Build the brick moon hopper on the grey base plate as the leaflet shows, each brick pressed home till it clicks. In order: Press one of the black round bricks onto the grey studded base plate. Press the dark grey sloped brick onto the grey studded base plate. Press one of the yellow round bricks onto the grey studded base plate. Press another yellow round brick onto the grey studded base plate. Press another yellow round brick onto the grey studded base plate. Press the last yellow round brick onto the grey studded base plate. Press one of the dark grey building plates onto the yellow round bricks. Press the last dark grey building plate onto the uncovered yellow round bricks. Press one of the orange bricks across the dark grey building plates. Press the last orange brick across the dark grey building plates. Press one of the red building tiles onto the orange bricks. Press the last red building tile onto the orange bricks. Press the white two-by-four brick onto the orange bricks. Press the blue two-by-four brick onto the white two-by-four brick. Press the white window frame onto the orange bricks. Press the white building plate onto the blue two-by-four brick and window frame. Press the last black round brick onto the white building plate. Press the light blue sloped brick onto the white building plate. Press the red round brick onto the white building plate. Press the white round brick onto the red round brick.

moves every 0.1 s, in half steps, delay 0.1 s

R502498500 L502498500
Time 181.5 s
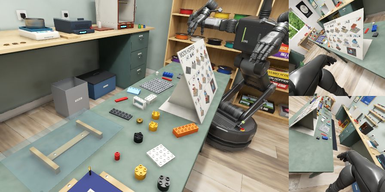C529 R603545583500600500415500448096t515488623i521606624m504606625r487607622l472604602e614529668 L650553459500600500585500552096t515512623i521394624m504394625r487393622l472396602e736546457

B500499501
B499496504
B498492508
R501498504 L501496504 B497487512
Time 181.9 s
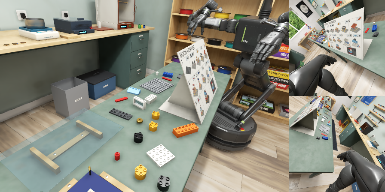C529 R603545583500600500415500447096t515488623i521606624m504606625r487607622l472604602e614529668 L651553459500600500585500553096t515512623i521394624m504394625r487393622l472396602e736546457

B497483516
B496479521
B496475525
B495471529
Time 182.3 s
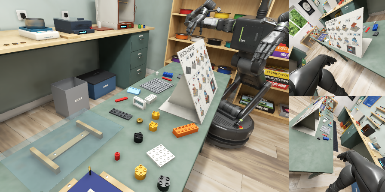C529 R600545584500600500418500443096t515488623i521606624m504606625r487607622l472604602e608529669 L655553463500600500582500557096t515512623i521394624m504394625r487393622l472396602e740546464

B494468531
B493464535
B493460539
B493457543
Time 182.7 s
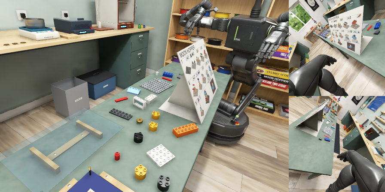C529 R596545585500600500424500435096t515488623i521606624m504606625r487607622l472604602e595529670 L663553470500600500576500565096t515512623i521394624m504394625r487393622l472396602e747546479

B492454546
B492450549
B491446552
B491444555
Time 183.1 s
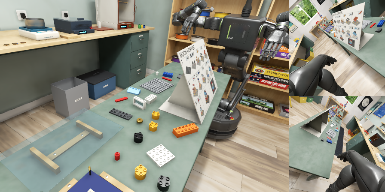C529 R590545585500600500434500425096t515488623i521606624m504606625r487607622l472604602e578529670 L672553481500600500566500575096t515512623i521394624m504394625r487393622l472396602e754546501

B491441558
B491438560
B490437562
B490434565
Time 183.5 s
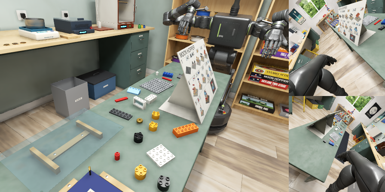C529 R582545585500600500448500414096t515488623i521606624m504606625r487607622l472604602e556529666 L681553496500600500552500586096t515512623i521394624m504394625r487393622l472396602e758546530

B490432567
B490430568
B490429570
B490427572
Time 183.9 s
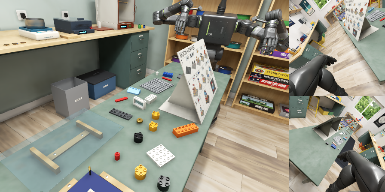C529 R573545582500600500467500406096t515488623i521606624m504606625r487607622l472604602e532529657 L688552516500600500533500594096t515512623i521394624m504394625r487393622l472396602e757546563

B490426572
B489424573
B489425574
B489425574
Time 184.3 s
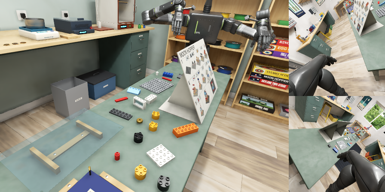C529 R564545578500600500488500401096t515488623i521606624m504606625r487607622l472604602e508529642 L691553538500600500512500599096t515512623i521394624m504394625r487393622l472396602e748546599

B490425574
B490424574
B489424574
B489425573
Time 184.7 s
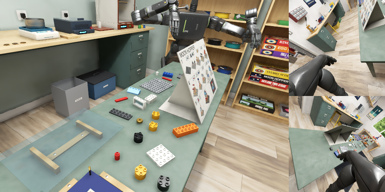C529 R557545571500600500511500401096t515488623i521606624m504606625r487607622l472604602e488529621 L690553560500600500490500599096t515512623i521394624m504394625r487393622l472396602e731546633

B489426573
B490426572
B490428570
B490429570
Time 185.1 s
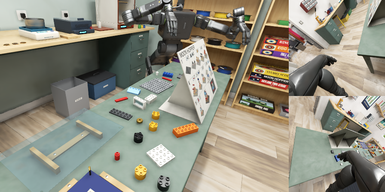C529 R551545564500600500532500405096t515488623i521606624m504606625r487607622l472604602e473529597 L683552582500600500468500595096t515512623i521394624m504394625r487393622l472396602e708546661

B490432567
B490433566
B490435564
B490438561
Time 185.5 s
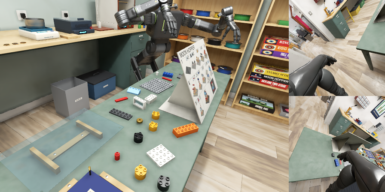C529 R547545556500600500550500413096t515488623i521606624m504606625r487607622l472604602e464529572 L673552600500600500450500587096t515512623i521394624m504394625r487393622l472396602e681546683

B491439559
B491443556
B491446553
B492448551
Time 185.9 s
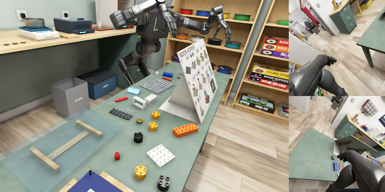C529 R545545548500600500564500423096t515488623i521606624m504606625r487607622l472604602e460529550 L661552613500600500436500577096t515512623i521394624m504394625r487393622l472396602e654546697

B492452547
B492455544
B493459540
B494462537
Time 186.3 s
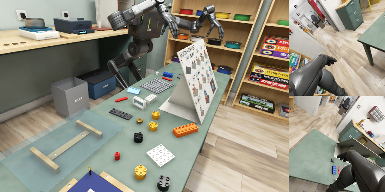C529 R544545542500600500574500433096t515488623i521606624m504606625r487607622l472604602e460529531 L650552622500600500426500567096t515512623i521394624m504394625r487393622l472396602e631546705

B494466534
B494470530
B495474526
B496478522
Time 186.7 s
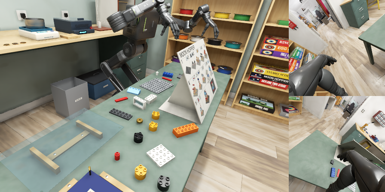C529 R545545537500600500581500441096t515488623i521606624m504606625r487607622l472604602e462529518 L642552628500600500419500559096t515512623i521394624m504394625r487393622l472396602e614546708

B497482518
B497485514
B498490510
B499494506
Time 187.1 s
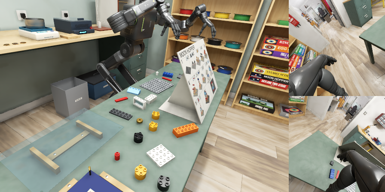C529 R545545535500600500583500445096t515488623i521606624m504606625r487607622l472604602e463529510 L638553630500600500417500555096t515512623i521394624m504394625r487393622l472396602e605546709

B500497502
B501493500
B502485500
B503474501
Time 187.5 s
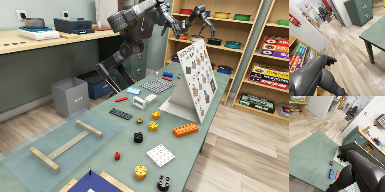C529 R545544534500600500584500445096t515488623i521606624m504606625r487607622l472604602e463529508 L637553630500600500416500555096t515512623i521394624m504394625r487393622l472396602e602546708

B505464501
B506456500
B507449500
B508443501
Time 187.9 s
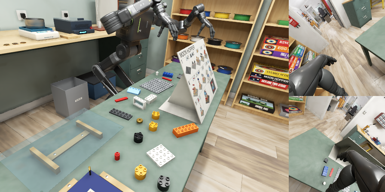C529 R538545519500600500584500446096t515488623i521606624m504606625r487607622l472604602e457529495 L629552615500600500416500555096t515512623i521394624m504394625r487393622l472396602e596546695

B509438502
B509434501
B509434501
B509433501
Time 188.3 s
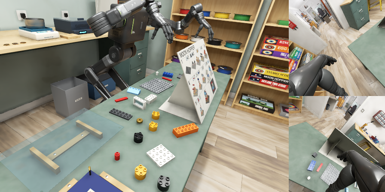C529 R527545494500600500584500446096t515488623i521606624m504606625r487607622l472604602e447529471 L618553590500600500416500554096t515512623i521394624m504394625r487393622l472396602e585546672

B509434501
B509436501
B509440501
B508446501
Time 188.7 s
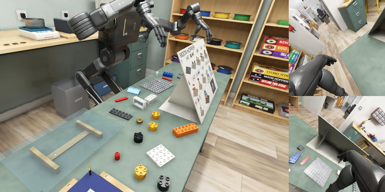C529 R515545468500600500584500446096t515488623i521606624m504606625r487607622l472604602e435529445 L606552565500600500416500554096t515512623i521394624m504394625r487393622l472396602e572546647

B506453500
B505461500
B504470501
B503479501
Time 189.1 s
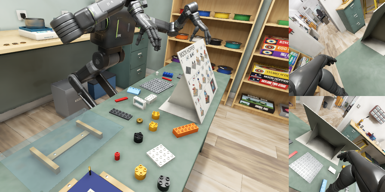C529 R507545450500600500584500446096t515488623i521606624m504606625r487607622l472604602e427529426 L598552547500600500416500554096t515512623i521394624m504394625r487393622l472396602e564546628

B502489500
hold
hold
hold
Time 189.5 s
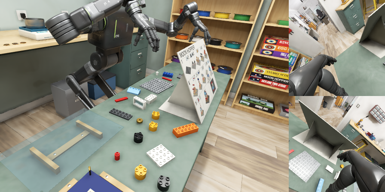C529 R505545447500600500584500446096t515488623i521606624m504606625r487607622l472604602e425529420 L596553544500600500416500554096t515512623i521394624m504394625r487393622l472396602e561546622

hold
hold
hold
hold
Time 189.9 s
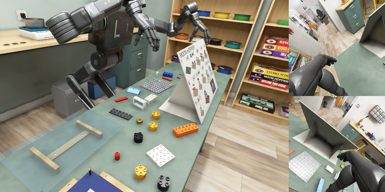C529 R505545447500600500584500446096t515488623i521606624m504606625r487607622l472604602e424529421 L596552544500600500416500554096t515512623i521394624m504394625r487393622l472396602e561546622

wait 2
Rr500499500
Ri501500500m501500500r500480501l501492504
Ri502500500m502500500r501448487l503463506
Ri502500500r502438457l507439486
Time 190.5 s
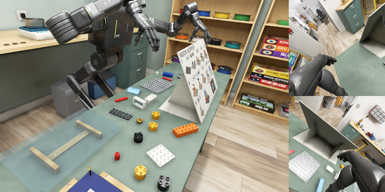C529 R505545447500600500584500446096t515488623i521606624m504606625r487601622l472603603e424529420 L596552544500600500416500554096t515512623i521394624m504394625r487393622l472396602e561546622

Rr502459447l506447460
Rl505474456
Rr501499488l501496474
Rr500500498
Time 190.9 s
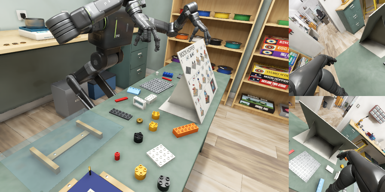C529 R505545447500600500584500446096t515488623i523606624m506606625r490540571l479538571e424529420 L596552544500600500416500554096t515512623i521394624m504394625r487393622l472396602e561546622

R498498500t500502501i500494501m500497500r500500497l500501495 L498498500
R497498493t500508501i500489501m500492500r500500496 L493498495
R498498481t500511501i501486501m500488500l500500497 L483498482
R498498449500498500500t500512501i501488500m500488500 L462500454
